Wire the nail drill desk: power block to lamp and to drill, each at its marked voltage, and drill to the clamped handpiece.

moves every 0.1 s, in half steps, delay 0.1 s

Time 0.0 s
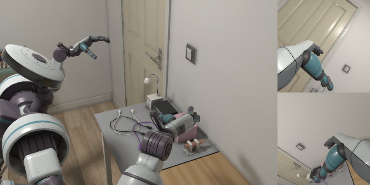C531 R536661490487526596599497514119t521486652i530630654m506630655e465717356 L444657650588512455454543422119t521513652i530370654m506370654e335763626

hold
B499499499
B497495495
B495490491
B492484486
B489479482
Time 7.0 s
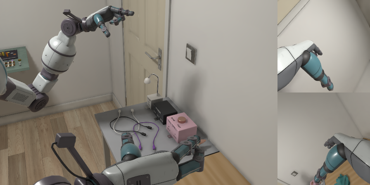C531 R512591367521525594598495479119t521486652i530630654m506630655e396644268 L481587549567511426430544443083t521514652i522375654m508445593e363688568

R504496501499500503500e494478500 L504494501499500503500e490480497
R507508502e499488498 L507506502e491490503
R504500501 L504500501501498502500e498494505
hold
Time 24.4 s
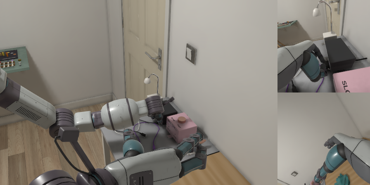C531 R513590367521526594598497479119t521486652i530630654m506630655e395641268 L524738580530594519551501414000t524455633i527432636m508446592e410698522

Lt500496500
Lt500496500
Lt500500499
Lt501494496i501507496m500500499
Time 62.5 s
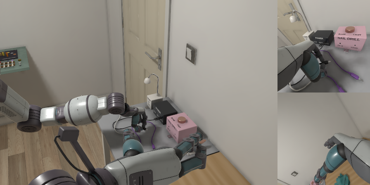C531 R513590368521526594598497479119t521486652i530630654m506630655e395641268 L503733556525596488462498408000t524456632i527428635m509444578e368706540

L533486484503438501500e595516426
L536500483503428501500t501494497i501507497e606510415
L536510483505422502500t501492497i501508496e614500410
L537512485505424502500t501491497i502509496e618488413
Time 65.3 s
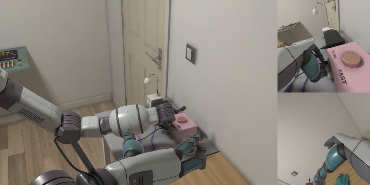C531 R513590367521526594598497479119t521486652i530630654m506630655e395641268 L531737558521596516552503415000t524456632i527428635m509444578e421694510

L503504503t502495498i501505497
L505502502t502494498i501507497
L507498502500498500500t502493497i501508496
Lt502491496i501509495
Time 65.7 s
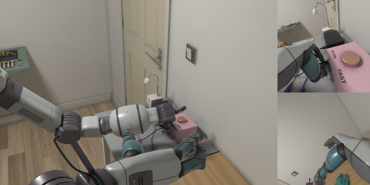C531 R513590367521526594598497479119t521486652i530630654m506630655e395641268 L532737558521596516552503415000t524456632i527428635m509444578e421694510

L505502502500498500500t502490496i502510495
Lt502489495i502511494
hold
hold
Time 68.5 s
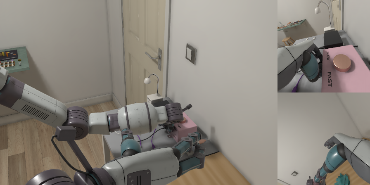C531 R512590367521526594598497479119t521486652i530630654m506630655e395641268 L536738559520596519562503422000t517452631i527427635m509444578e431686507

L508500499t508484492i504519489
L499500498500500500500t503494498i501507497
L499500498t499500500i500501500
Lt499500499i500499500
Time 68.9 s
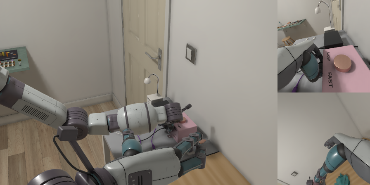C531 R513590367521526594598497479119t521486652i530630654m506630655e395641268 L536738559520596519562502422000t517453631i527426636m509444578e429687507

Lt500501500
L499498498t501501499i500500499
L494486496t501503500i500498500
L483470495500498500500t502509500i499494499m500501504e488510508
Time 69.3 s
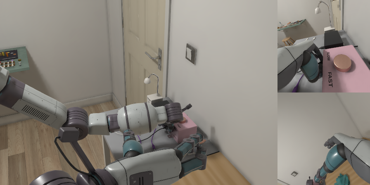C531 R513590367521526594598497479119t521486652i530630654m506630655e395641268 L536737559520596519562502422000t517454631i526425636m509444578e430687507

L465458504502490499500t505512502i499491499m500500507e478518514
L447458519502484499500t505509502i499494499m500500507
L432476541501474497500t505504502i500498500m500500508
L426490560502468495500t503501501m500500507
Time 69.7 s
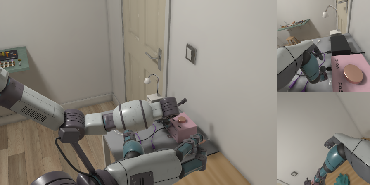C531 R513590367521526594598497479119t521486652i530630654m506630655e395641268 L526729563519596522571502429014t522466633i526417635m509445586e423692511

L423502570503464497500m500501506
L421506571503462497500
L424502572502462495500
L423504570503462497500e485508501
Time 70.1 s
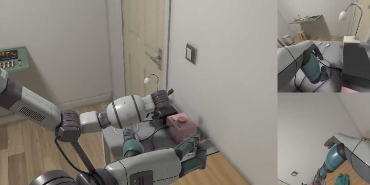C531 R513590367521526594598497479119t521486652i530630654m506630655e395641268 L511730576517595528585501447014t524466633i526417635m509446592e419695514

L423502570503462497500e495508487
L424502567503464497500e499506485
L425508569503464497500e499502496
L431512567505466496500e499498504
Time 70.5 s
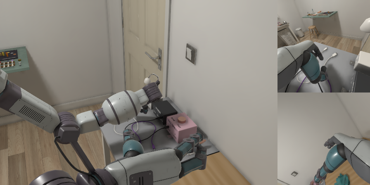C531 R513590367521526594598497479119t521486652i530630654m506630655e395641268 L493731592511594533597498474014t524466633i526417635m509446592e416697513

L448524561504472499500e500494513
L467538550502482499500e500494519
L487540534502490499500
L499532520
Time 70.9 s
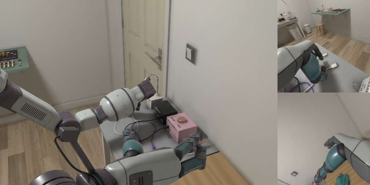C531 R513590368521526594598497479119t521486652i530630654m506630655e395641268 L485737603507593536599496489014t524466633i526417635m509446592e416696516

L501516508
hold
L500498500
hold
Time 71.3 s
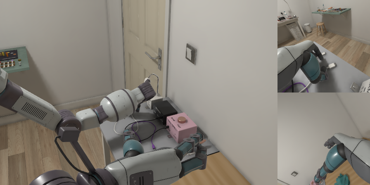C531 R513590367521526594598497479119t521486652i530630654m506630655e395641268 L485739604507593536599496489014t524466633i526417635m509446592e416695517

L503502501
L508506512
L513510523
L514514527
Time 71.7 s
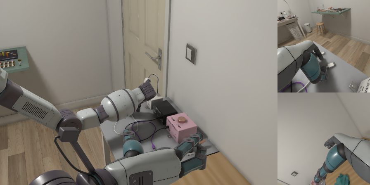C531 R513590367521526594598497479119t521486652i530630654m506630655e395641268 L486740606507593537599496489014t524466633i526417635m509446592e417695517

L515520524
L511520517
L503518509500500500500
L501514504
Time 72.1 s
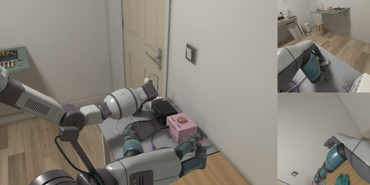C531 R513590367521526594598497479119t521486652i530630654m506630655e395641268 L488745610507593536599497489014t524466633i526417635m509446592e421690522

L501510502
L500508500
hold
hold
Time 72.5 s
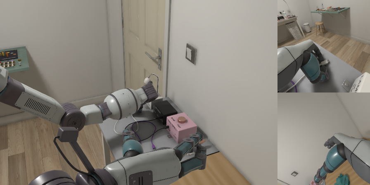C531 R513590367521526594598497479119t521486652i530630654m506630655e395641268 L488746611507593537599497489013t524466633i526418634m509446592e421689522

Lt500499500i499501501
Lt500496500i500504501
L499508498
Lt500496500i500504501
Li500504501
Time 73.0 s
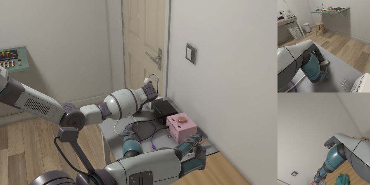C531 R513590367521526594598497479119t521486652i530630654m506630655e395641268 L488746611507593537599497489008t524462633i526422635m509446592e421690522

Li501504501
Lt500498500i501504501
L502506499t499497500i500504500
L502502499i500501500
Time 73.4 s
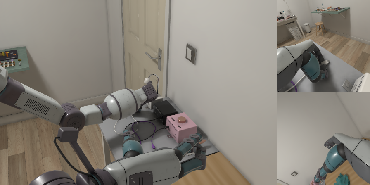C531 R513590367521526594598497479119t521486652i530630654m506630655e395641268 L488746611507593537599497489004t525460633i527426635m509446592e421690522

L500498500t500498499i500503499m500500499
L500490500t501494497i501506497m500500497
L500482500t501492496i501509496m500501496
L502476499t501496498i501505498m500500496
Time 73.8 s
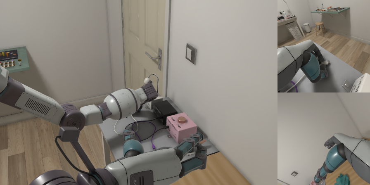C531 R513590368521526594598497479119t521486652i530630654m506630655e395641268 L488744611507593536599497489002t524459632i527427635m509446590e420690521

L499476498m500500496
L500476500m500500496
L500478500m500500496
L500486500m500500496
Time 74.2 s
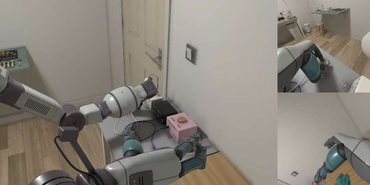C531 R513590367521526594598497479119t521486652i530630654m506630655e395641268 L488739611507593536599497489002t524459632i527427635m509446585e420690521

hold
Lt501495499i501505498m500500496
hold
hold
